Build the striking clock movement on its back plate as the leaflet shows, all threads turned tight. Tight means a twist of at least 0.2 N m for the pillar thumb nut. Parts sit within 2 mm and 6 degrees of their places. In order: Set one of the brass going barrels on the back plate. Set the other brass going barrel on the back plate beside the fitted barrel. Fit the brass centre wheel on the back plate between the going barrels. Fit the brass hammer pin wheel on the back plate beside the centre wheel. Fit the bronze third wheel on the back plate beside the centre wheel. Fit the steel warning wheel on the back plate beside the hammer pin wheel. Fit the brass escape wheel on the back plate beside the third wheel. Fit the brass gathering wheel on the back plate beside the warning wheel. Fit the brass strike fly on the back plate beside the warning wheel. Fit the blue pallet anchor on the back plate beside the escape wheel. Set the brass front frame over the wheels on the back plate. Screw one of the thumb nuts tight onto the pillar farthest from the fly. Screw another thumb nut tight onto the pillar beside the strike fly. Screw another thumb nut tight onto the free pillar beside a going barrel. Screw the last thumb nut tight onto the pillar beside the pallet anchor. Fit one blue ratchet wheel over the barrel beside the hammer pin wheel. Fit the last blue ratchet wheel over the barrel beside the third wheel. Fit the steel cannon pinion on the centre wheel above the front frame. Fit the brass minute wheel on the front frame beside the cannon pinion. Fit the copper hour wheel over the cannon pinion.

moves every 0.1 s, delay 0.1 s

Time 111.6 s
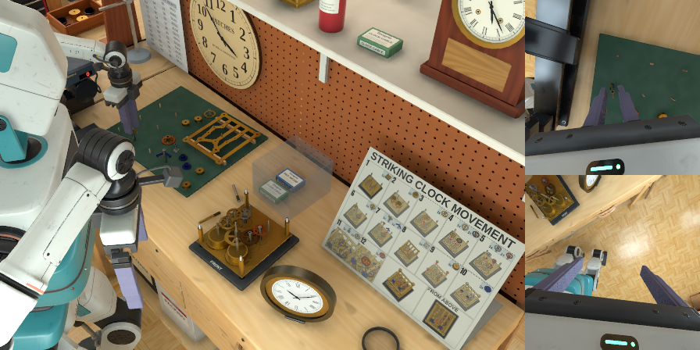C545 R448698394500600500510500400128e411660335 L398785591500600500539500592025e329693576

L500500500
L500500500501500500475
hold
L500500500500500500500
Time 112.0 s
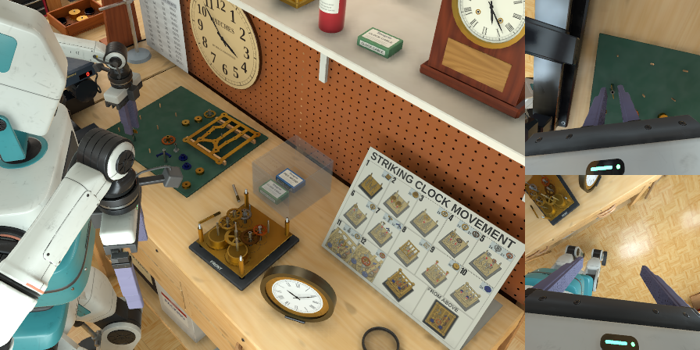C545 R448698394500600500510500400128e411660335 L398785591500600500539500592025e329693576

hold
hold
hold
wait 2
L500489500
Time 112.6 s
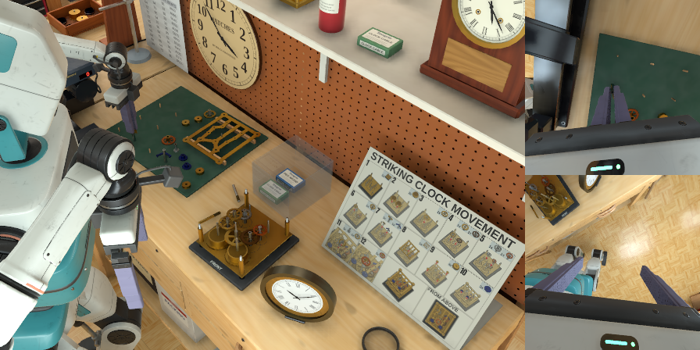C545 R448698394500600500510500400128e411660335 L398785591500600500539500592008e329693576

L500476500
L500464500e491501494
L503457497
L516459485500501500500
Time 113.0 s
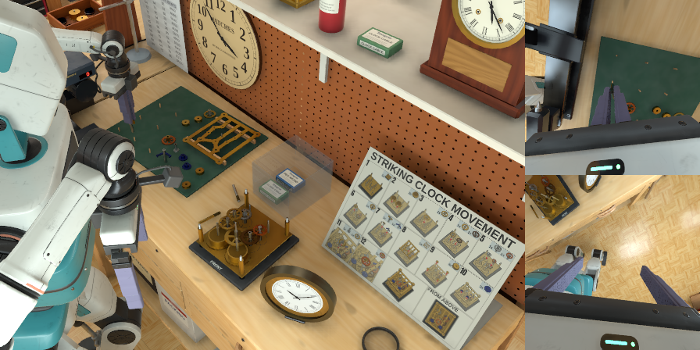C545 R448698394500600500510500400128e411660335 L398773591500600500539500592008e326692575

L530466472500503501500
L540478463500505501500
L544488459499506500500
L545495457499506500500
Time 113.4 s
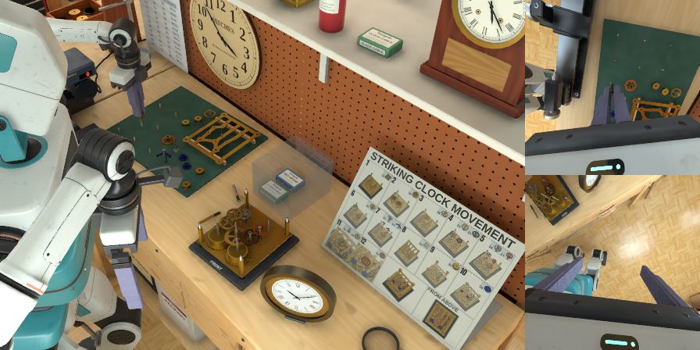C545 R448698394500600500510500400128e411660335 L412760579500600501544499590008e334693580

L545499457499506500500
L546500457500506499500
L546500457500506499500
L546500457499506500500
